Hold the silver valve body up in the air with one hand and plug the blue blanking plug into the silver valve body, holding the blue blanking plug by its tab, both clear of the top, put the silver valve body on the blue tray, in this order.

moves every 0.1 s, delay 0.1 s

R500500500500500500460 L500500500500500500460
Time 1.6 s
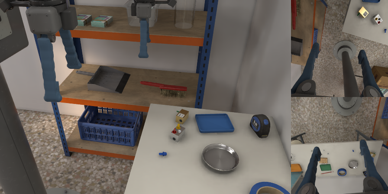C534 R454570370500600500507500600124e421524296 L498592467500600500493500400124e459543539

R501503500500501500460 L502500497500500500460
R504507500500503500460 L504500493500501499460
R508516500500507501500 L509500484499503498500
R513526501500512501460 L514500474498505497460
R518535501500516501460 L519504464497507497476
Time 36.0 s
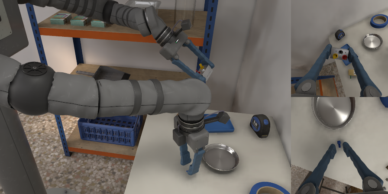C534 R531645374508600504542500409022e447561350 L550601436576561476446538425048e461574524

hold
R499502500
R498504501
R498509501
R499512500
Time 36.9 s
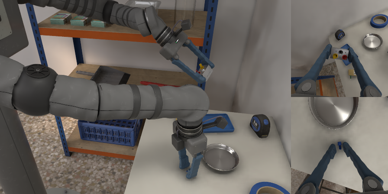C534 R530649374508600504542500409022e446563352 L550601436576561476446538425048e461574524

R499501501
R499500502
R499500503
R499500503
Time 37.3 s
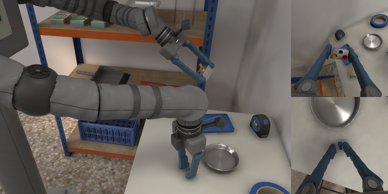C534 R530650375508600503542500409022e446563353 L550601436576561476446538425048e461574524

R499500502
R499500502
hold
hold
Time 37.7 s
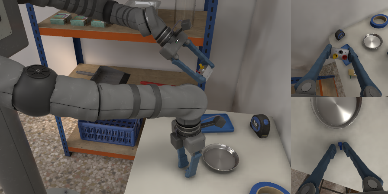C534 R529650376508600503542499409022e446563352 L550601436576561476446538425048e461574524

hold
hold
hold
hold
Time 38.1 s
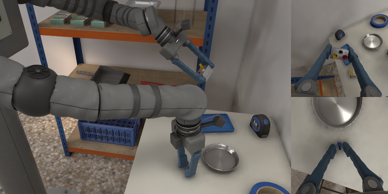C534 R529650376508600503542500409022e446563352 L550601436576561476446538425048e461574524

hold
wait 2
R499500501
R499500502
R499500503
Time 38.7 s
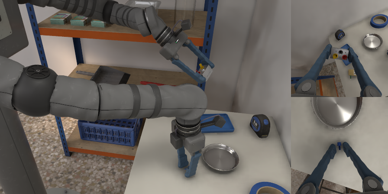C534 R529650376508600503542500409022e446563352 L550601436576561476446538425048e461574524

R499500503
R498500503
R498500502
R499500502
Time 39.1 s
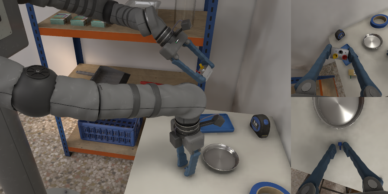C534 R529650377508600503542499409022e446563352 L550601436576561476446538425048e461574524

hold
hold
hold
hold
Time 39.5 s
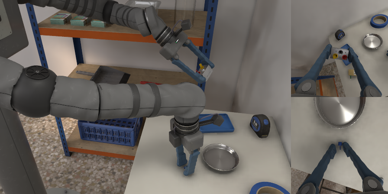C534 R529650377508600503542499409022e446563352 L550601436576561476446538425048e461574524

R498500499500503501500
R497500498500506502500
R495500496499509503500
R494500496498511504500
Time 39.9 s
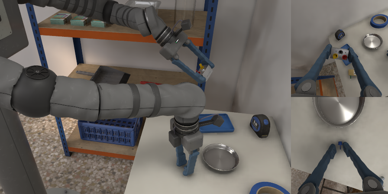C534 R528650377507600503539500408022e446563352 L550601436576561476446538425048e461574524

R495500497499509503500
R497500499
hold
hold
